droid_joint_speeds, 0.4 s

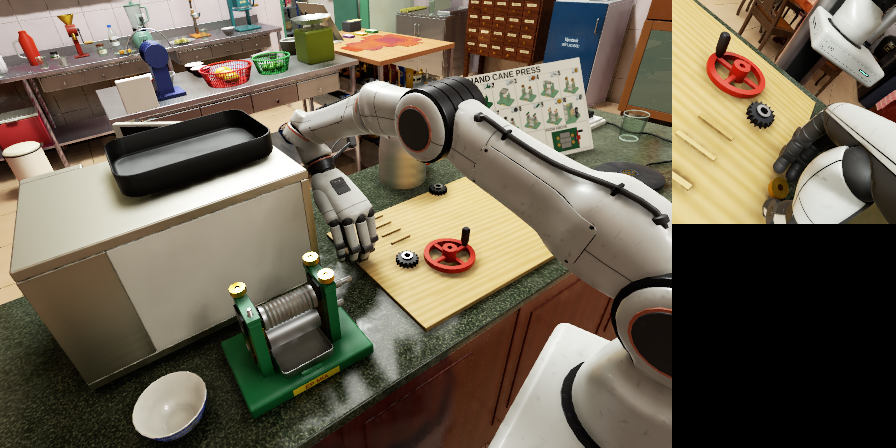R joints 14 67 46 -47 131 133, 639 -162 35, 0 0 -100, -97 25 0, 35, tips 21 38 177, 30 94 178, 6 95 178, -18 96 173, -40 98 155. Torso joints 507. Base. Camera 124 412 626, 58 -59 -56, -75 -66 -9

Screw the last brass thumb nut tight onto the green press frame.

[0.00, 0.00, 0.00, 0.00, -0.01, 0.00, 0.81, 0.000, 0.013, 0.000, 0.000, -0.015, 0.000, 0.000, -0.013, 0.000, 0.000, -0.013, 0.000, 0.000, -0.013, 0.000, 0.000, 0.000, 0.000, 0.000]
